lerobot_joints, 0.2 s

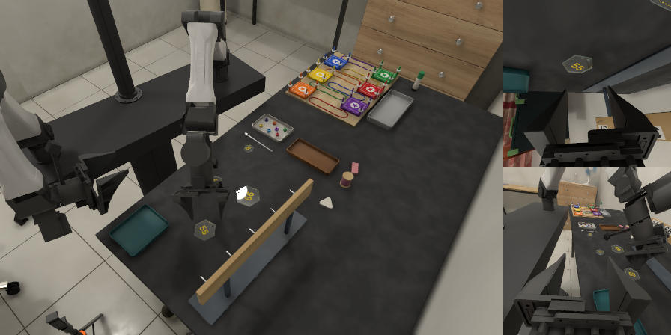R joints -14 26 138 55 16 47, 276 -176 924, 6 97 -22, 100 -5 4, 75. L joints 42 44 88 5 93 -2, 486 -64 823, 55 -41 -73, 66 75 6, 72. Camera 891 -282 1547, -48 43 -76, 65 76 2
{"right_j1.pos": -14.0, "right_j2.pos": 26.4, "right_j3.pos": 138.2, "right_j4.pos": 54.6, "right_j5.pos": 16.5, "right_j6.pos": 47.2, "right_grip.pos": 100, "left_j1.pos": 41.6, "left_j2.pos": 43.8, "left_j3.pos": 88.2, "left_j4.pos": 4.7, "left_j5.pos": 93.0, "left_j6.pos": -2.2, "left_grip.pos": 97}

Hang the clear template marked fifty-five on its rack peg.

{"right_j1.pos": -14.0, "right_j2.pos": 26.4, "right_j3.pos": 138.2, "right_j4.pos": 54.6, "right_j5.pos": 16.5, "right_j6.pos": 47.2, "right_grip.pos": 100, "left_j1.pos": 41.6, "left_j2.pos": 46.3, "left_j3.pos": 87.8, "left_j4.pos": 4.1, "left_j5.pos": 92.3, "left_j6.pos": 0.7, "left_grip.pos": 97}
